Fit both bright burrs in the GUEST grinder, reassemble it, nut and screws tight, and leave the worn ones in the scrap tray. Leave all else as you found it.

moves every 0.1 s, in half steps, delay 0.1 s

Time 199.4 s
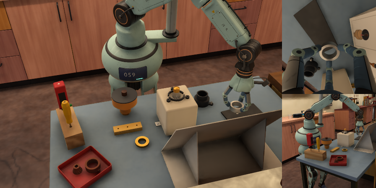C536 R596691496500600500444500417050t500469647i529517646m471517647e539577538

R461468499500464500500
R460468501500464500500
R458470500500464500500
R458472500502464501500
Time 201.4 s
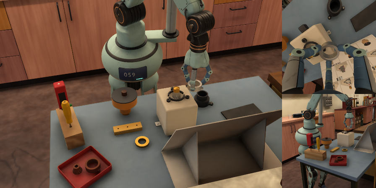C536 R548662494500600500573500431050t500469647i528517646m470517647e505548551

R456476500499464502500
R456478500500462503500
R454484499500462500500
R454494499500464500500i483490493m519490493
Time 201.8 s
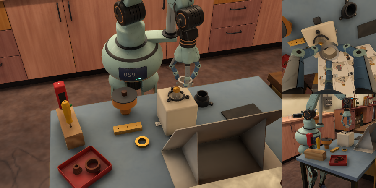C536 R538657494500600500589499455050t500469647i528517646m470517647e499544555

R466510500502470501500
R483528500502478501500
R493536500499488502500
R497536500
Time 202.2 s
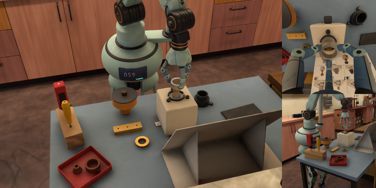C536 R533662494500600500596500471050t500469647i529517646m471517647e499545553

R500532500
R500528500
R500516500
R500504500
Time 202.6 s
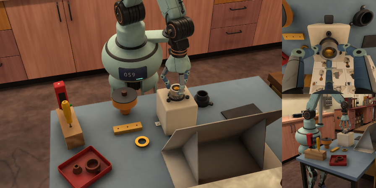C536 R533668494500600500596500471050t500469647i529517646m471517647e500547550

hold
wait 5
R497500500501500498500
hold
R498502499
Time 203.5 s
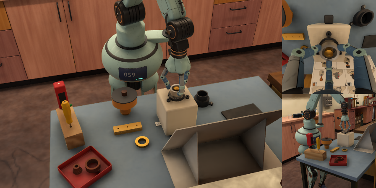C536 R533668494500600500596500471050t500469647i529517646m471517647e500547550

R500504500
R500506500
R500510500
R500510500
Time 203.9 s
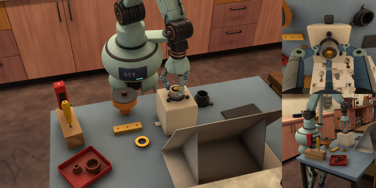C536 R533670494500600500596500471050t500469647i529517646m471517647e500548549

R500510500
R500510500
R500510500
R500510500
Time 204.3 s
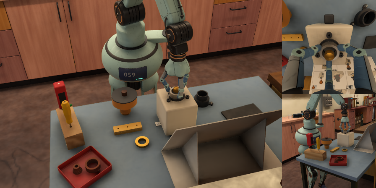C536 R533672494500600500596500471050t500469647i529517646m471517647e501548548

R500510500
R500500500
hold
R500500500
